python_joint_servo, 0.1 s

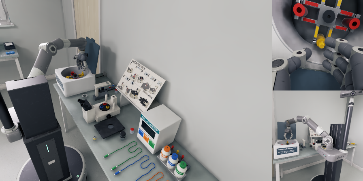R joints 39 47 -26 59 -8 93 -100, 490 -545 1002, 2 1 -100, 99 17 2, 27, tips 0 -26 176, 30 24 178, 0 24 178, -30 24 178. Torso joints 699. Base. Camera -1051 39 1844, 62 -56 -56, -60 -79 12
arm.servo_j([0.687, 0.817, -0.449, 1.025, -0.136, 1.628, -1.739])
arm.gripper.move(0.027)
arm.move_thumb(0.000, -0.026, 0.176)
arm.move_index(0.030, 0.024, 0.178)
arm.move_middle(0.000, 0.024, 0.178)
arm.move_ring(-0.030, 0.024, 0.178)
torso.move(0.699)
base.move(0.000, 0.000, 0.000)

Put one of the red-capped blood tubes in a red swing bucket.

arm.servo_j([0.688, 0.814, -0.449, 1.029, -0.135, 1.625, -1.740])
arm.move_index(0.030, 0.023, 0.178)
arm.move_ring(-0.030, 0.023, 0.178)
base.move(-0.022, 0.000, 0.000)
